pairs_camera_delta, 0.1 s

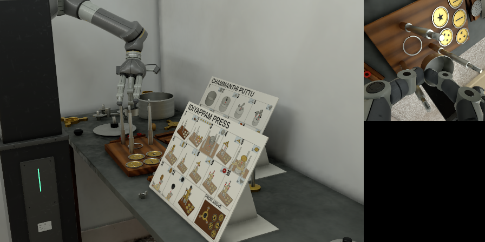R -187 -60 1879, -1 99 -15, -6 -15 -99, 0, tips 0 -12 175, 30 107 171, 0 9 177, -30 94 176. Base. Camera 1437, -3 -96 -29

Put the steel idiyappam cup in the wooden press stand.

position x=+1 y=+49 z=+15 rotation rx=+0.1 ry=+0.1 rz=-0.6 thumb thumb_x=+0 thumb_y=+9 thumb_z=-3 index index_x=+0 index_y=+1 index_z=-1 middle middle_x=+0 middle_y=-13 middle_z=-6 | base forward=+0 left=+0 turn_left=+0.0
